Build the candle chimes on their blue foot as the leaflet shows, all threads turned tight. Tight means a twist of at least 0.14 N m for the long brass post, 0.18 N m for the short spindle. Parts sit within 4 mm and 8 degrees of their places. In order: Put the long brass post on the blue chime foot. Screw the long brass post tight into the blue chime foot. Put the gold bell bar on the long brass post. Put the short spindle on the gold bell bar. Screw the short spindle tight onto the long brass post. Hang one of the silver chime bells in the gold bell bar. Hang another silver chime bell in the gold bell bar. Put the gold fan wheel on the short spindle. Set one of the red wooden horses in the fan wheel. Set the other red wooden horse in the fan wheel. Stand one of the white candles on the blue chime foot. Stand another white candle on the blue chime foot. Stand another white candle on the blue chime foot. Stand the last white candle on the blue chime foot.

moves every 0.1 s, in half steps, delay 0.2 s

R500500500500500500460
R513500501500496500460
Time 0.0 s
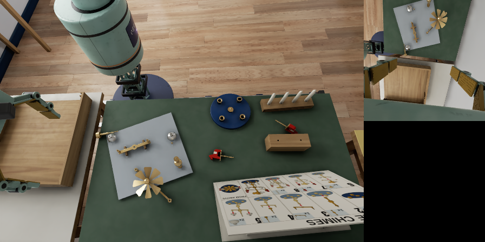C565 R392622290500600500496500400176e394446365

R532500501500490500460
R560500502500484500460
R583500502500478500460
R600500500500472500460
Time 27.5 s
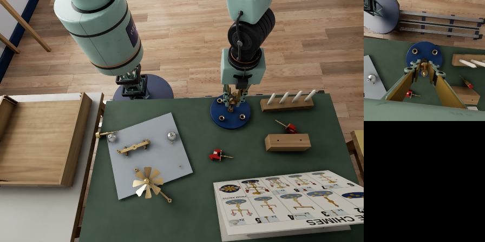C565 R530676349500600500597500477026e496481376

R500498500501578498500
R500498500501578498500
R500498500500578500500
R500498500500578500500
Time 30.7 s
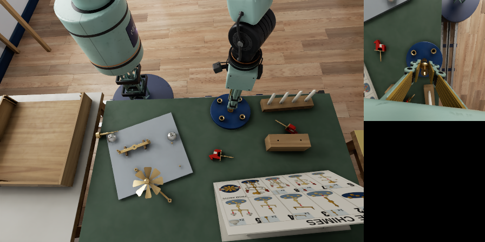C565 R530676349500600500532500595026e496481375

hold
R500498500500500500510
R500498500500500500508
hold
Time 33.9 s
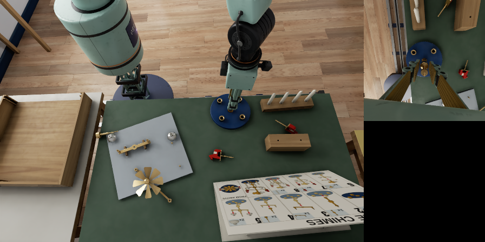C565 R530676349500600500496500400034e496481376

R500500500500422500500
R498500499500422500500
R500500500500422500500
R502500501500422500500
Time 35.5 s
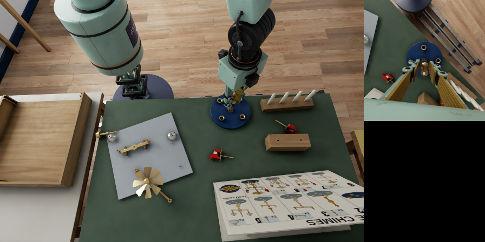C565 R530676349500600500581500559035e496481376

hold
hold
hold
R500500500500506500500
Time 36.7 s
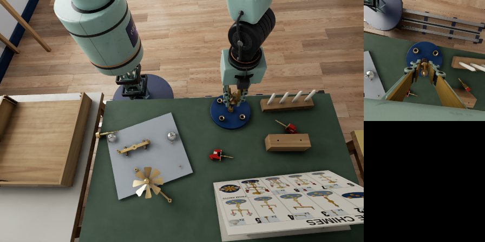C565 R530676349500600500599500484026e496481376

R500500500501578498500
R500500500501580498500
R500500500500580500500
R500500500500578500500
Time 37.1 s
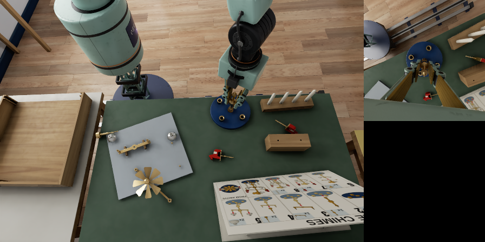C565 R530676349500600500572500431026e496481375

R500500500500578500500
R500500500500578500500
R500498500500578500500
R500498500500578500500
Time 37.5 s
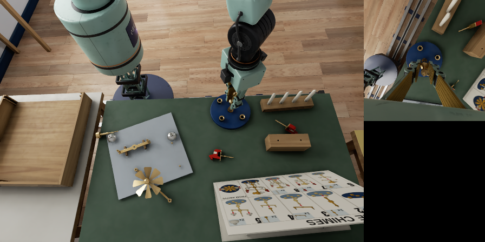C565 R530676349500600500520500402026e496481376

R500498500500578500500
R500498500500578500500
R500498500500580500500
R500498500500580500500
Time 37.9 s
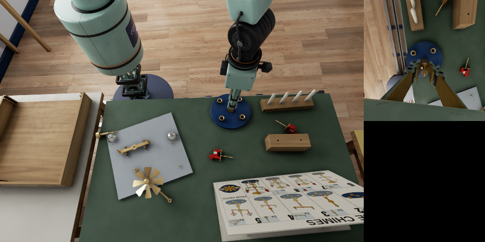C565 R530676349500600500461500408026e496481376

R500498500500578500500
R500498500500578500500
R500498500500578500500
R500498500500578500500
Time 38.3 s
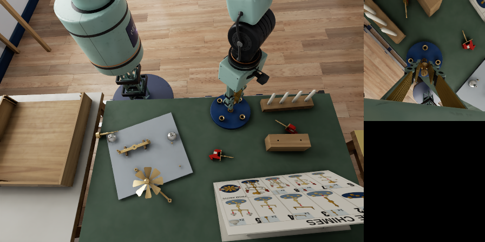C565 R530676349500600500415500447026e496481376

R500498500500578500500
R500498500500578500500
R500498500500580500500
R500498500498580499500
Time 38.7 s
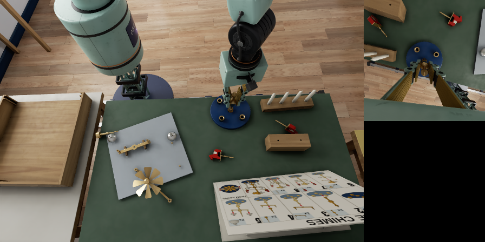C565 R530676349500600500400500504026e496481376

R500498500500578500500
R500498500501578498500
R500498500499578497500
R500498500500578500500
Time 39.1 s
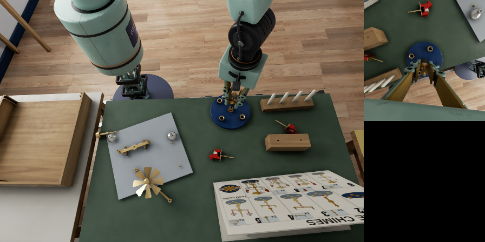C565 R530676349500600500420500560026e496481375

R500498500500578500500
R500498500500578500500
R500498500500580500500
R500498500498580499500
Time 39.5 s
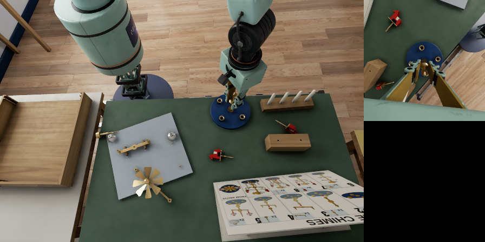C565 R530676349500600500468500595026e496481375

R500498500500578500500
R500498500500568500500
R500498500500538500500
hold
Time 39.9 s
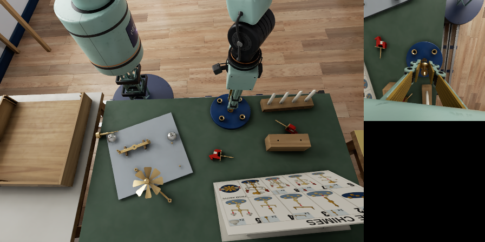C565 R530676349500600500527500596026e496481376

hold
R500498500500500500510
R500498500500500500508
hold
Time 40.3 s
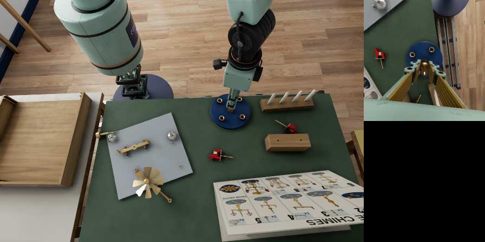C565 R530676349500600500537500593026e496481375

hold
hold
hold
R500500500500490500500
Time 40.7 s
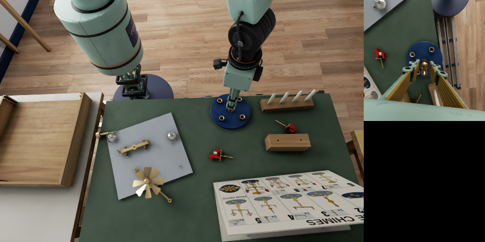C565 R530676349500600500537500593035e496481376

R500500500500460500500
R500500500500432500500
R500500500500422500500
R500500500500422500500
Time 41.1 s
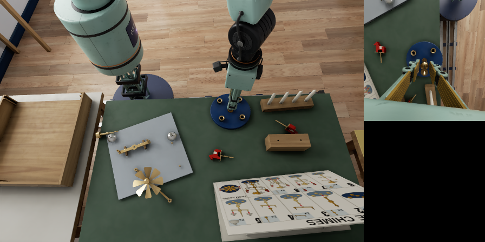C565 R530676349500600500510500600035e496481376

R500500500500422500500
R500500500500420500500
R500500500500420500500
R500500500500422500500
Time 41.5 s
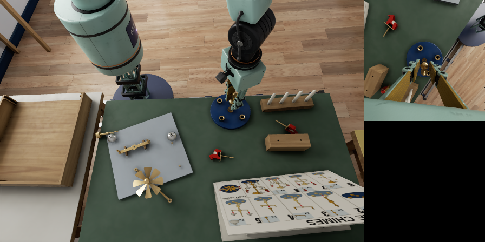C565 R530676349500600500451500587035e496481376

R500500500500422500500
R500500500500422500500
R500500500500422500500
R500500500500420500500
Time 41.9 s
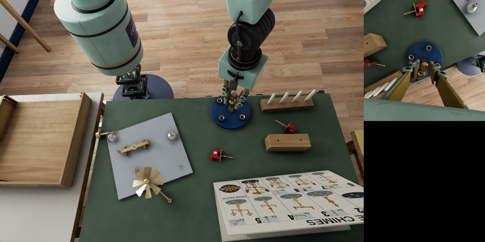C565 R530676349500600500410500544035e496481376

R500500500500420500500
R500500500500422500500
R500500500499422502500
R500500500499422502500
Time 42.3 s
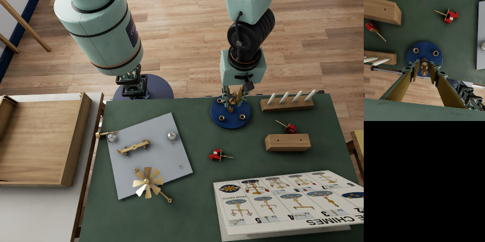C565 R530676349500600500401500484035e496481375

R500500500500422500500
R498500499500422500500
R500500500500422500500
R502500501500420500500
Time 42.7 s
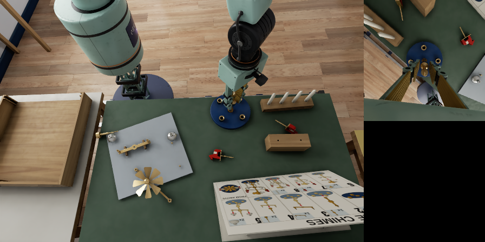C565 R530676349500600500428500431035e496481376

R500500500500420500500
R500500500500422500500
R500500500500422500500
R500500500500422500500
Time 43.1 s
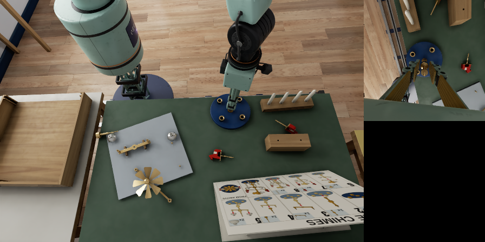C565 R530676349500600500480500402035e496481376

R500500500500420500500
R500500500499420502500
R500500500499422502500
R500500500500422500500
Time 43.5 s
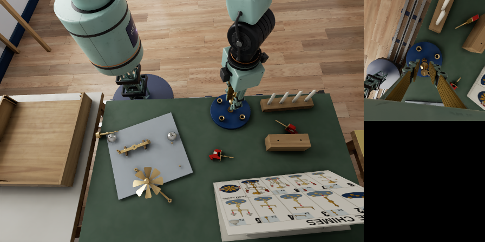C565 R530676349500600500540500408035e496481376

R498500499500422500500
R500500500500422500500
R500500500500420500500
R500500500500422500500
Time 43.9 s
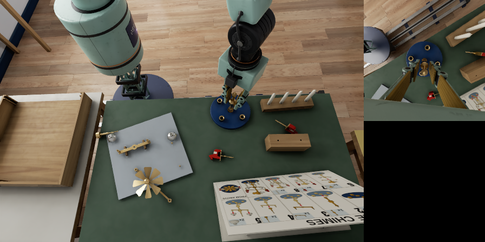C565 R530676349500600500585500448035e496481376

R500500500500422500500
R500500500500422500500
R500500500500420500500
R500500500500424500500
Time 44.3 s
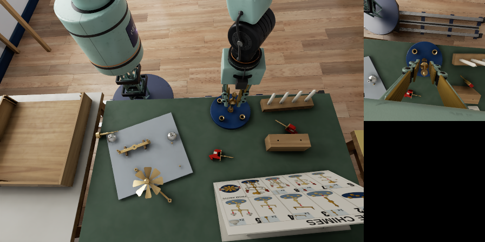C565 R530676349500600500600500506035e496481376

R500500500500448500500
hold
R500500500500498500500
R500500500500502500480
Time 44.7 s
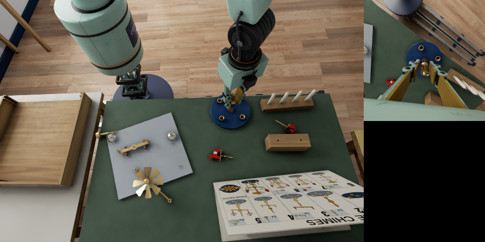C565 R530676349500600500590500543035e496481376

hold
R500500500500500500500
hold
R500500500500502500500
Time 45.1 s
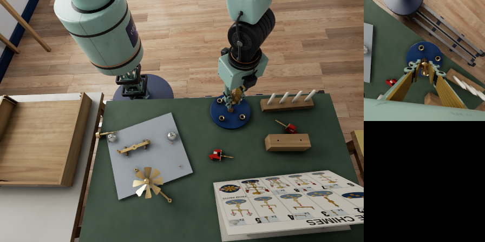C565 R530676349500600500590500543027e496481376

R500500500500528500500
R500500500500560500500
R500500500500576500500
R500500500500580500500
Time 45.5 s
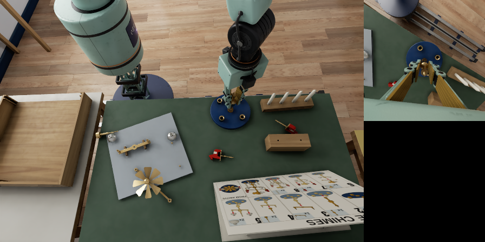C565 R530676349500600500598500521026e496481376

R500500500500580500500
R500500500500578500500
R500500500500578500500
R500498500500580500500
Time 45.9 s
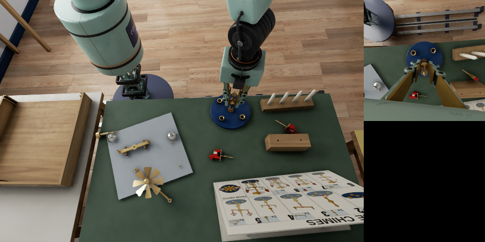C565 R530676349500600500592500462026e496481376

R500498500501580498500
R500498500501580498500
R500498500500580500500
R500498500500580500500
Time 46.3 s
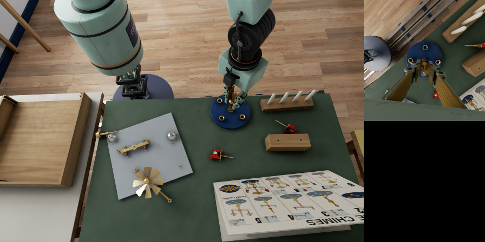C565 R530676349500600500553500415026e496481375

R500498500500578500500
R500498500500576500500
R500500500500562500500
R500502500500546500500
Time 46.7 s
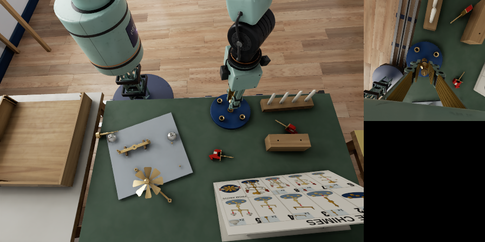C565 R530676349500600500496500400026e496481376

R500504500500538500500
R500506500500536500500
R500506500500536500500
R500506500500538500500
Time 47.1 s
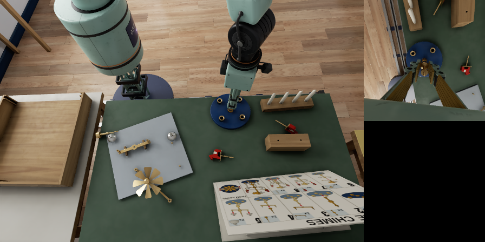C565 R530676349500600500465500406026e496481376

R500506500500538500500
R500504500500538500500
R500504500500538500500
R500504500500536500500
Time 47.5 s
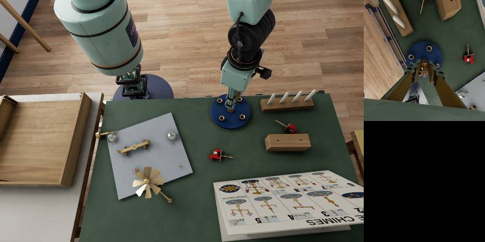C565 R530676349500600500441500419026e496482375

R499504502500522500500
hold
hold
R499502502500502500511
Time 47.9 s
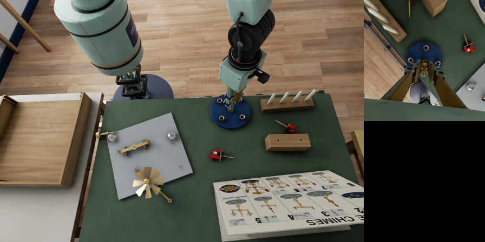C565 R530676349500600499429500430026e497482376

hold
hold
hold
hold
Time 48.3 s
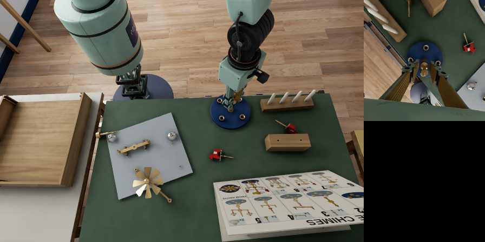C565 R530676349500600499428500431038e497482376

hold
R501480498
R500456500
R494434506502498501500
R486430515501494503496
R463446541500488504500
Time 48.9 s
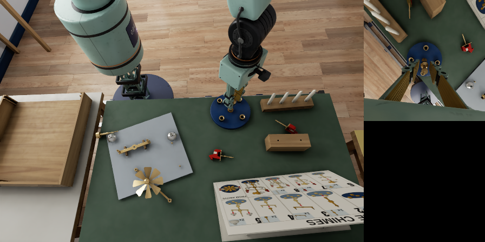C565 R530670349500600499428500430038e492475379

R441468562499480506500
R419488563499474509500
R405498552500472512500
R397502531502472513500
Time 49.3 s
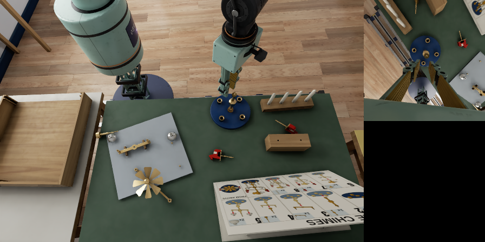C565 R520660358498600498437497423034e486465387

R392500511502472513500
R389500493502472513500
R390500480501472514500
R392502469501474514500
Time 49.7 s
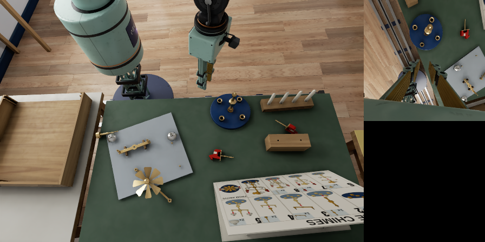C565 R498660364492600496455493411034e479461385

R394502463501476514500
R393500460502476513500
R394500459502476513500
R396502455501474514500
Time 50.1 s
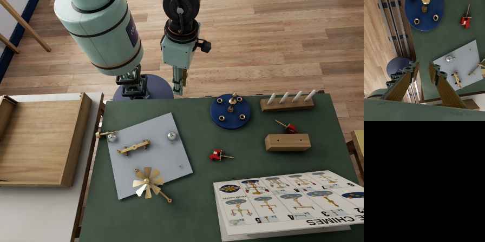C565 R474660358486599495474492404034e469460376

R401506451500474516500
R406510443500474516500
R412518432501472514500
R428528423502470515500
